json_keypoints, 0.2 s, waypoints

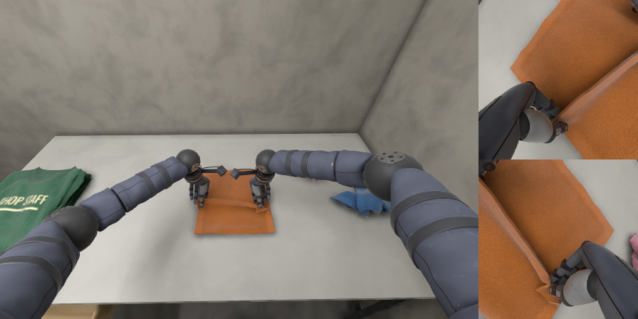R 565 -72 830, -45 -12 -88, 85 22 -47, 0, tips 13 36 125, 21 51 126, 4 51 126, -12 47 121, -28 49 109. L 566 138 831, -46 7 -88, -87 14 47, 0, tips 15 -40 125, 21 -52 126, 5 -50 125, -13 -47 122, -28 -49 109. Base. Head 0 45. Camera 131 0 1495, 71 0 -71, 0 -100 0
{"right": {"points": [619.3, -57.6, 936.0, 556.2, -74.5, 834.9, 573.5, -70.0, 825.3], "thumb": [12.7, 35.9, 125.0], "index": [20.8, 51.0, 125.8], "middle": [4.4, 51.3, 126.0], "ring": [-12.4, 47.4, 121.2], "little": [-27.8, 48.7, 108.7]}, "left": {"points": [621.9, 130.1, 937.2, 557.6, 139.8, 835.9, 575.1, 137.1, 826.5], "thumb": [15.5, -40.0, 125.0], "index": [21.1, -52.3, 126.2], "middle": [4.5, -50.4, 125.4], "ring": [-12.8, -47.1, 121.7], "little": [-27.9, -49.0, 109.4]}, "base": [0.0, 0.0, 0.000], "head": [-0.001, 0.785]}

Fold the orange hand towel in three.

{"right": {"points": [615.4, -59.8, 938.0, 556.7, -75.3, 834.0, 574.3, -70.9, 825.4], "thumb": [16.7, 48.9, 119.0], "index": [20.8, 50.0, 123.8], "middle": [3.4, 55.3, 124.0], "ring": [-13.5, 59.4, 123.2], "little": [-29.8, 59.7, 110.7]}, "left": {"points": [618.2, 131.9, 938.6, 559.0, 140.8, 834.0, 577.4, 137.9, 825.4], "thumb": [16.5, -50.0, 119.0], "index": [21.1, -52.3, 125.2], "middle": [3.5, -56.4, 124.4], "ring": [-12.8, -54.1, 121.7], "little": [-29.9, -58.0, 110.4]}, "head": [-0.005, 0.787]}
